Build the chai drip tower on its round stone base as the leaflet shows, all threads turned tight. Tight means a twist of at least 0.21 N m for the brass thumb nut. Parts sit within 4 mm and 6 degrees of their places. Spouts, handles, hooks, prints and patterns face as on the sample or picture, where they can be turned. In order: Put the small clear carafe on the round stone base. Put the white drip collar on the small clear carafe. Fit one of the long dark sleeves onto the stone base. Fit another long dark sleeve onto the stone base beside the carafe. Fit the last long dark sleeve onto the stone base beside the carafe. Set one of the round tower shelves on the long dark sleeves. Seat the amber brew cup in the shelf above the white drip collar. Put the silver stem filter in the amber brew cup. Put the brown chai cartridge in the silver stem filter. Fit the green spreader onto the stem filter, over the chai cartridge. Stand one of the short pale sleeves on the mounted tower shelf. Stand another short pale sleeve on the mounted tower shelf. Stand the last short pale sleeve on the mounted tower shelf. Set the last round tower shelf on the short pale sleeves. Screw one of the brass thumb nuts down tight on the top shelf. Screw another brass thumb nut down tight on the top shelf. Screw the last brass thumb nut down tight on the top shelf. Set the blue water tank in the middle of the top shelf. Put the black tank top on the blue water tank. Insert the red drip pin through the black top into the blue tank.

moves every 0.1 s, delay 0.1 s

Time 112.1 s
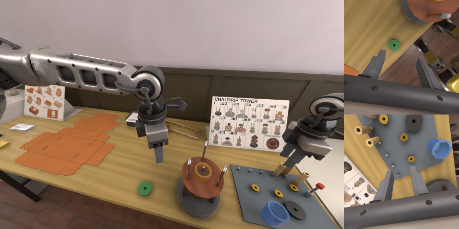C533 R600592311500600500462500408033e621520245 L485578308501600501529501404073e416510303

L471539502
L479540501
L486539501
L491538501e498515502
L493537501e500513503
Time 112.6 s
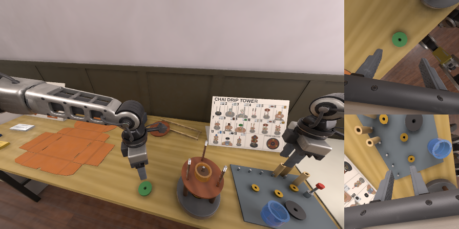C533 R600592311500600500462500408033e621520244 L473599308500600500529500404073e404523300

L495535500
L497533500
L498531500
L499530500
L499529500
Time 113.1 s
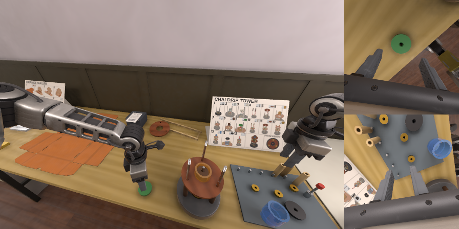C533 R600592311500600500462500408033e621520244 L470618308500600500529500404073e405531302

L499527500
L500521500
L500514501e505505503
L500507500
hold
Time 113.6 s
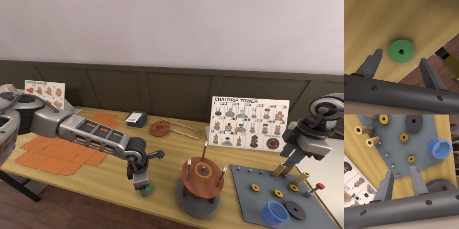C533 R600592311500600500462500408033e621520244 L470629308500600500529500404073e408538304

hold
hold
L500504500
L500509500
L500514500
L500517501500499499500
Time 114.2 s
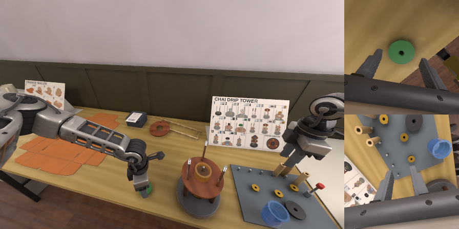C533 R600592311500600500462500408033e621520244 L470631308500600500529500404073e409539305

L500515500
L500509500
L500504500
hold
hold
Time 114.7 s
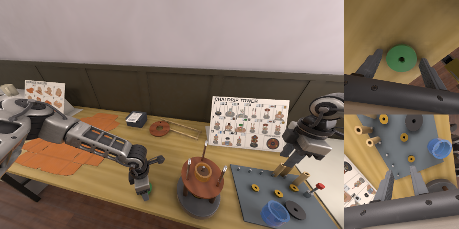C533 R600592311500600500462500408033e621520244 L470638308501600500530500405073e410543305

L500500500500500500476
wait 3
L500500500500500500494
hold
hold
L500494500
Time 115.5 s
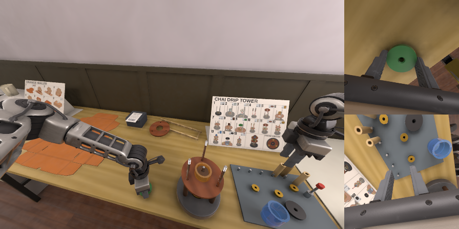C533 R600592311500600500462500408033e621520244 L470638308501600500530500405054e410543305

L500486500
L500474500
Re500500500 L501463500e493478496
L502453500e493472495
L503447500
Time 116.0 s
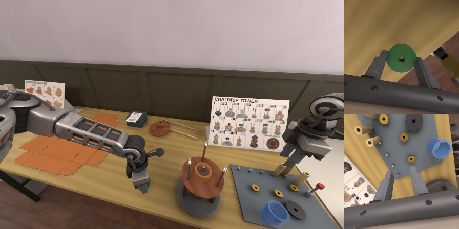C533 R600592311500600500462500408033e621520244 L470624309501600500530500405054e407536304

L505445500
L506446499
L510446499
L514447499e508473498
L521451499
